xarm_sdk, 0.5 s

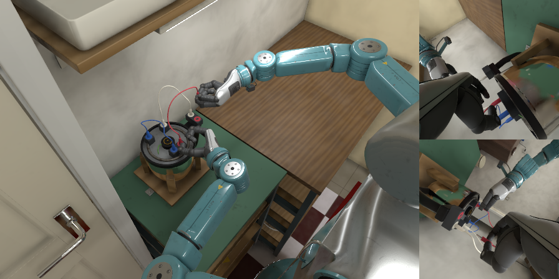R 644 -53 273, 84 48 -23, -49 87 2, 0, tips 18 37 106, 19 53 108, 6 45 63. L 592 59 209, 89 40 -23, -41 91 1, 11, tips 17 -29 106, 17 -66 108, 6 -43 74. Base. Camera 180 386 911, 40 -44 -80, -73 -68 0
right.set_servo_cartesian([644.4, -53.0, 273.1, 173.9, 76.5, -156.5])
right.set_gripper_position(0)
right.move_thumb(17.7, 36.6, 105.7)
right.move_index(19.0, 53.1, 107.8)
right.move_middle(6.5, 44.8, 62.9)
left.set_servo_cartesian([591.6, 59.5, 208.9, 176.4, 76.9, -159.2])
left.set_gripper_position(94)
left.move_thumb(17.2, -28.7, 106.4)
left.move_index(17.4, -65.5, 107.9)
left.move_middle(6.4, -43.2, 74.1)
base.move(0.0, 0.0, 0.0)

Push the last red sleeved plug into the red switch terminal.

right.set_servo_cartesian([634.5, -36.3, 257.9, 173.2, 76.3, -157.2])
right.set_gripper_position(5)
right.move_thumb(19.5, 51.9, 96.7)
right.move_index(22.0, 39.2, 98.5)
right.move_middle(6.5, 44.9, 62.8)
left.set_servo_cartesian([534.6, 62.6, 257.3, 179.2, 76.3, -156.4])
left.set_gripper_position(92)
left.move_thumb(17.4, -28.4, 106.2)
left.move_index(16.9, -66.0, 107.7)
left.move_middle(6.3, -43.6, 73.5)
base.move(0.0, 0.1, 0.0)
